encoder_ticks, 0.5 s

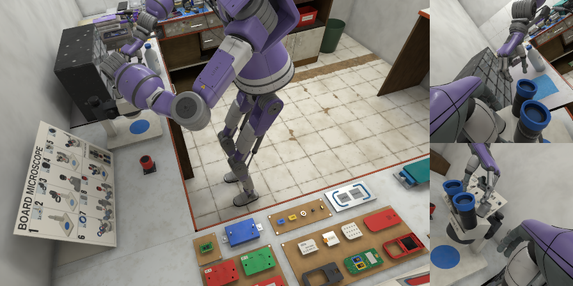R joints 60 79 -73 120 41 -16 31, 439 -221 973, 28 19 -94, 77 54 34, 53, tips 15 13 125, 24 80 126, 6 81 125, -10 40 66. L joints 69 30 -59 99 77 -59 -22, 468 -31 1014, 5 -18 -98, -25 95 -18, 39, tips 15 -9 125, 15 -83 125, 6 -44 74, -10 -40 66. Torso joints 508. Base. Camera 317 830 1584, -13 -63 -77, -95 29 -8
2729,2942,1215,3412,2519,1861,2400,53,15,13,125,24,80,126,6,81,125,-10,40,66,2833,2390,1379,3170,2922,1374,1801,39,15,-9,125,15,-83,125,6,-44,74,-10,-40,66,508,0,0,2048

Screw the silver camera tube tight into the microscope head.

2728,2942,1216,3413,2517,1859,2402,53,15,13,125,24,81,126,6,81,125,-10,40,65,2957,2255,1337,2996,2911,1256,1820,39,15,-9,125,15,-83,125,6,-43,74,-10,-41,65,508,0,0,2048
